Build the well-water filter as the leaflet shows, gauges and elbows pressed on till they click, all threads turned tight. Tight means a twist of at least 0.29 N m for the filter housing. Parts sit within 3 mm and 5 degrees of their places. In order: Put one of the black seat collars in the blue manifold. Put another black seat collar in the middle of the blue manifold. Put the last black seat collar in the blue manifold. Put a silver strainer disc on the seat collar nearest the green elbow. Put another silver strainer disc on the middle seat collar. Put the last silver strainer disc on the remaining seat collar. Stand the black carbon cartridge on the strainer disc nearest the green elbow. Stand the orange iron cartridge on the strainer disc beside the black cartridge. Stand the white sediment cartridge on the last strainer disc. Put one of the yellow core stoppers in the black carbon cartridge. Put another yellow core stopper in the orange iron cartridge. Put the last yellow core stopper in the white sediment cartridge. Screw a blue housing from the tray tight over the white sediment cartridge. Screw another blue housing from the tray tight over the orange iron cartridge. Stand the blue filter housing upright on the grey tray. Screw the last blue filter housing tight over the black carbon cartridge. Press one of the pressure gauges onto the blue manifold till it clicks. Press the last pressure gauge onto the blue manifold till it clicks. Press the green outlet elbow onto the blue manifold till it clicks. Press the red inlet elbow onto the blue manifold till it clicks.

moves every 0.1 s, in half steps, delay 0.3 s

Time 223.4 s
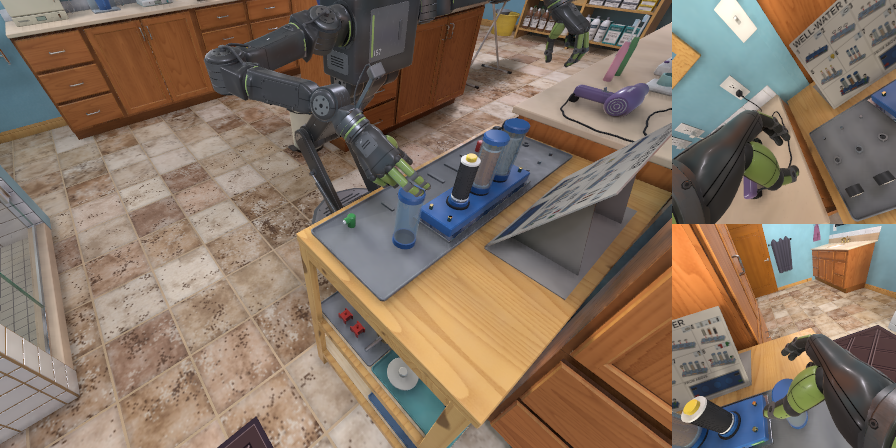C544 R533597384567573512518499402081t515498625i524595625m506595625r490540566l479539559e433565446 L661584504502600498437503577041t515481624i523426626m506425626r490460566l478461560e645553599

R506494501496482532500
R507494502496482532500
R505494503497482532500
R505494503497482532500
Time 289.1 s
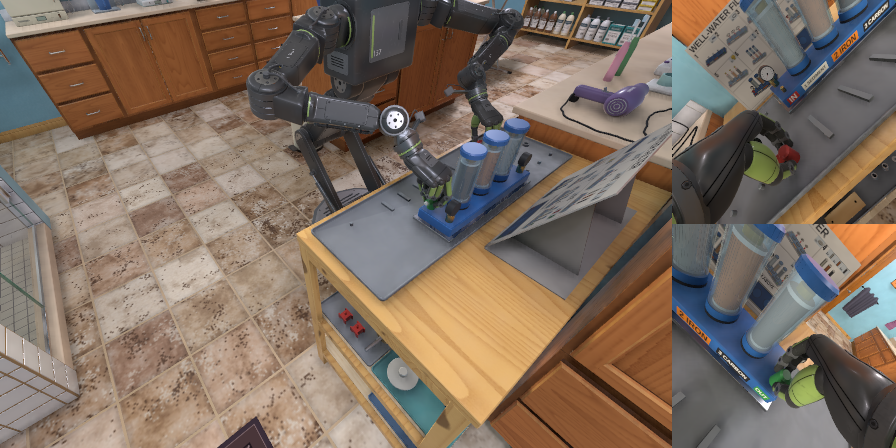C544 R553632403508599491579488439013t515531624i524559625m506560626r490543556l478542551e456574433 L615644488506599487458514590016t515471624i524439625m507441625r490460565l478461559e647578575

R500524502t503527490i497486495m499486494 Ll501499498
R500530502t503530488i497485494m499485493 Lr500500497l500500498
R498530500t504533485m500484492 Ll500500498
Lr500499497l500500498
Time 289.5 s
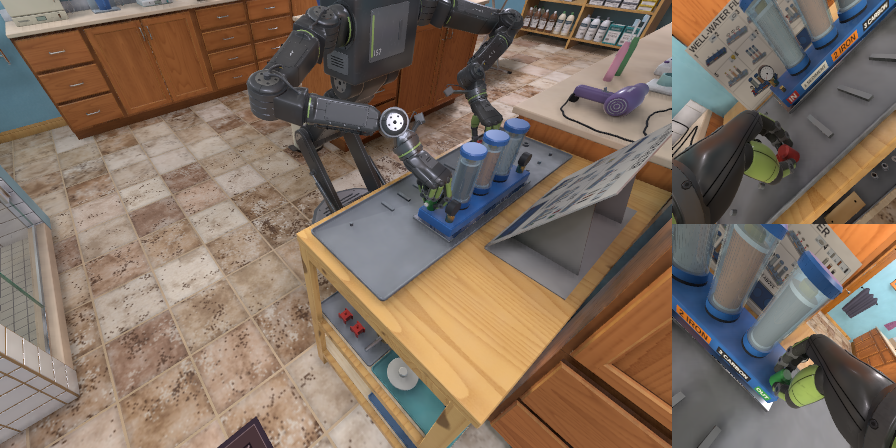C544 R553633403509599491579487440012t515531624i524558625m506560625r490543556l478542551e456575433 L615644488506599487458514590015t516470624i524440625m506441625r490460561l479460555e647578575

Ri496487494
Lt500488497l500499498
R499524502t504531487i496488494m498485493 L501496498r499499498
R497514503t503528489i497489495m498487494 L501478496
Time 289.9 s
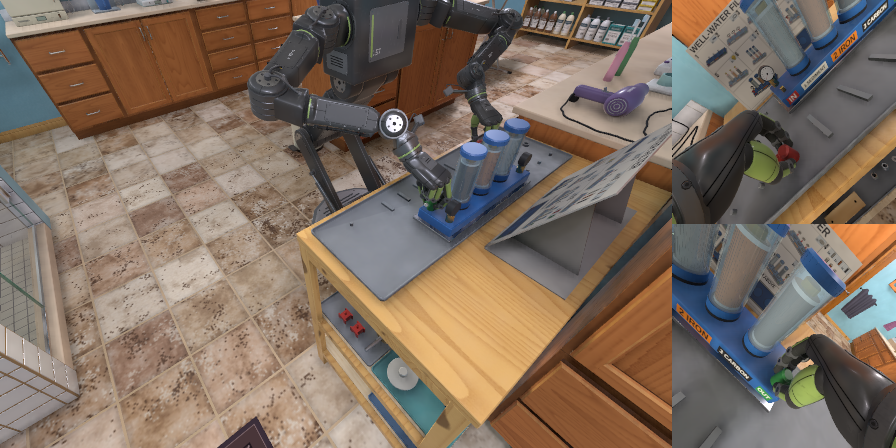C544 R553634403509599491578487439012t515531624i525556625m508559624r490543556l478542551e456575433 L615644488506599487458514590015t516470624i524440625m506441625r490459558l479460553e647578575

R497502503t503526491i498490496m498488495 L503460487e506472490
R499492502t503523492 L504456458i499505499r500498499l500499500
R499486502t503522493i498490497m499488496 L505458427
R498484500t502521493 L508456414
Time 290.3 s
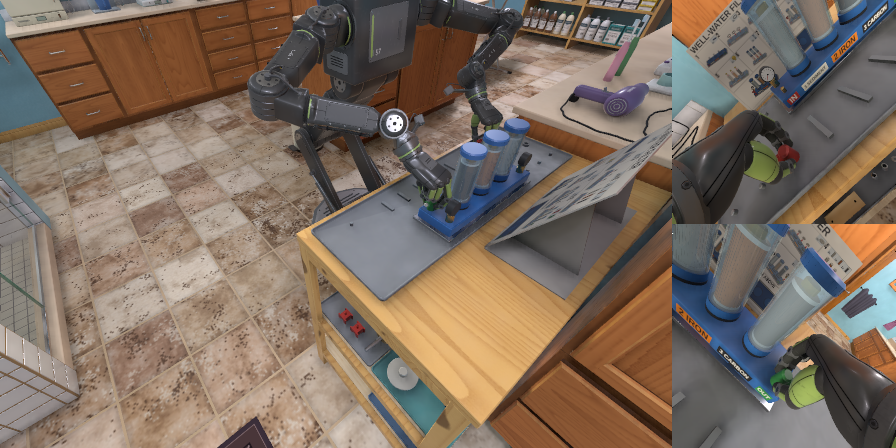C544 R553634403509599491579488439012t515531624i523558625m507560625r490543556l478542551e456575433 L615641488506599487458514590015t515470624i524440625m506441625r490458556l478459551e647575574

Rt502520494m500488495 L506456414
Ri498490496 L506464416t500486496i499506498m500508497e489478431
Rt502519494 L506472422t500487496m500507497
L504482439t501485495m500508497
